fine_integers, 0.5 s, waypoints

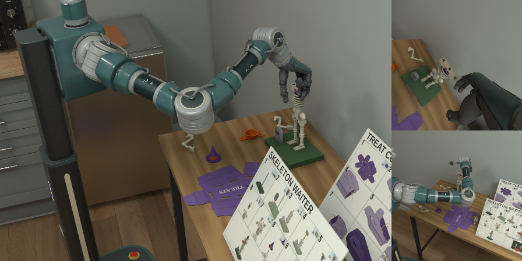R 576 -395 1079, -8 -19 -98, 98 15 -11, 52, tips 15 13 125, 23 80 126, 6 80 125, -10 40 66, -22 39 60. Base. Camera -353 -1643 1903, 36 78 -51, 88 -47 -8
57559,-39539,107928,19902,23328,-2987,5179,1494,1337,12463,2325,8009,12553,603,8022,12548,-1006,4019,6613,-2151,3905,5960,0,0,0

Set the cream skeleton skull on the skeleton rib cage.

52086,-43650,103192,26053,16412,-3982,5201,1507,1291,12468,2322,7986,12553,600,7990,12559,-1017,4046,6565,-2108,3878,5979,0,-13,0
